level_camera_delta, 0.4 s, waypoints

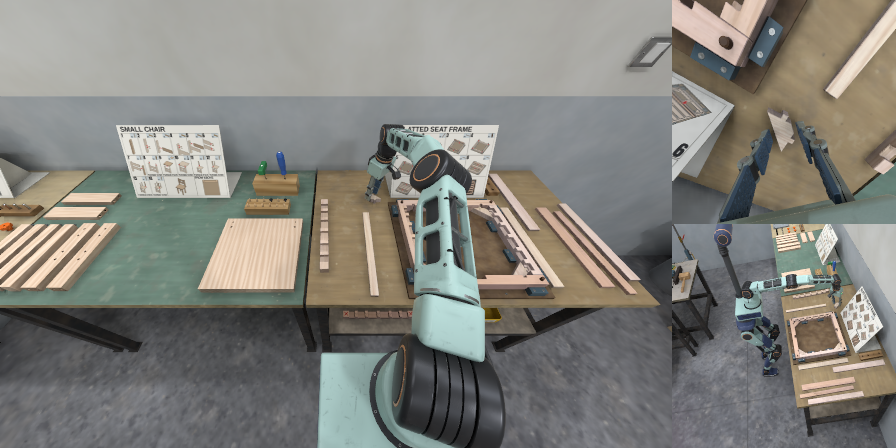R 158 645 746, -10 99 10, -67 0 -75, 44. Base. Head 0 49. Camera 687, 0 75 66, 100 0 0

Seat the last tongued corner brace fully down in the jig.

R500507501500500500500 B500500500 E500499
